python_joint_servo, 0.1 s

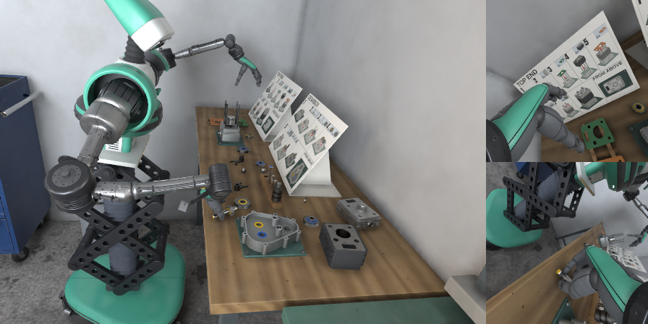R joints -23 59 31 114 108 -89 -116, 341 -346 16, 36 19 -91, -45 89 1, 6, tips 15 32 125, 15 62 126, 6 44 74, -10 40 66, -21 39 60. L joints 77 88 -49 98 80 -75 19, 502 486 225, 0 -1 -100, -99 -16 0, 96, tips 15 12 123, 21 -106 124, 4 -106 125, -13 -107 122, -28 -104 102. Torso joints 235. Base. Camera 280 -1146 574, 13 89 -43, 99 -10 10
right.servo_j([-0.404, 1.036, 0.538, 1.989, 1.880, -1.560, -2.022])
right.gripper.move(0.006)
right.move_thumb(0.015, 0.032, 0.125)
right.move_index(0.015, 0.062, 0.126)
right.move_middle(0.006, 0.044, 0.074)
right.move_ring(-0.010, 0.040, 0.066)
right.move_little(-0.021, 0.039, 0.060)
left.servo_j([1.346, 1.528, -0.862, 1.709, 1.402, -1.308, 0.331])
left.gripper.move(0.096)
left.move_thumb(0.015, 0.012, 0.123)
left.move_index(0.021, -0.106, 0.124)
left.move_middle(0.004, -0.106, 0.125)
left.move_ring(-0.013, -0.107, 0.122)
left.move_little(-0.028, -0.104, 0.102)
torso.move(0.235)
base.move(0.000, 0.000, 0.000)

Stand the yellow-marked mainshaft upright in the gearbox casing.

right.gripper.move(0.000)
right.move_thumb(0.015, 0.037, 0.125)
right.move_index(0.016, 0.057, 0.126)
right.move_middle(0.006, 0.043, 0.074)
right.move_little(-0.021, 0.039, 0.059)
